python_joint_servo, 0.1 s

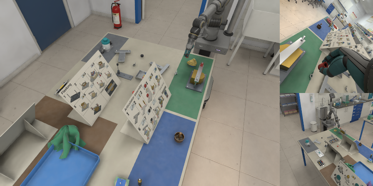R joints -13 23 -32 88 22 36 -15, 584 -101 200, 0 0 -100, 98 -20 0, 12, tips 12 26 104, 18 52 105, 3 50 106. Torso joints 516. Base. Camera 1677 -1 1032, -58 -26 -77, -39 92 -1
arm.servo_j([-0.227, 0.401, -0.565, 1.533, 0.387, 0.636, -0.270])
arm.gripper.move(0.012)
arm.move_thumb(0.012, 0.026, 0.104)
arm.move_index(0.018, 0.052, 0.105)
arm.move_middle(0.003, 0.050, 0.106)
torso.move(0.516)
base.move(0.000, 0.000, 0.000)

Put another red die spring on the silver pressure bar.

arm.servo_j([-0.258, 0.555, -0.553, 1.338, 0.385, 0.682, -0.160])
arm.gripper.move(0.000)
arm.move_thumb(0.013, 0.037, 0.101)
arm.move_index(0.017, 0.044, 0.103)
arm.move_middle(0.004, 0.047, 0.104)
